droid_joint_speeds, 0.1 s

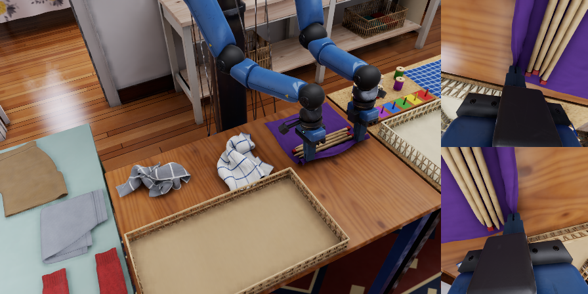R joints -23 25 70 -3 -88 -67, 563 -20 33, 13 0 -99, 99 0 13, 2. L joints -5 18 80 -1 -91 -86, 564 179 33, 13 0 -99, -99 0 -13, 2. Torso joints 705. Base. Camera 1200 -554 872, -67 24 -70, 40 91 -7

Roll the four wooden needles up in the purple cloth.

[-0.14, -0.39, 0.69, -0.26, 0.09, 0.12, 1.00, -0.04, -0.39, 0.65, -0.07, 0.18, 0.03, 1.00, 0.000, 0.000, 0.000, 0.00]
